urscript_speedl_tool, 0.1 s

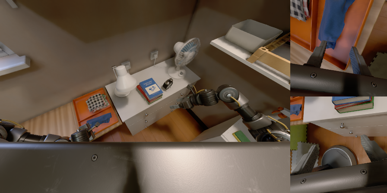R 209 596 314, -60 76 23, 65 30 69, 90. L -397 739 175, -25 87 43, 44 50 -75, 50. Base. Head 0 58. Camera 845, 0 85 53, 100 0 0

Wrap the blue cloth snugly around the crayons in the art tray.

speedl(in_tool([0.000, 0.000, 0.000, 0.00, 0.00, 0.00]), a=5) # right
rq_move(46) # right
speedl(in_tool([-0.009, -0.002, -0.008, -0.03, -0.02, 0.01]), a=5) # left
rq_move(139) # left
set_base([0.000, 0.000, 0.00])
set_head([0.00, 0.00])
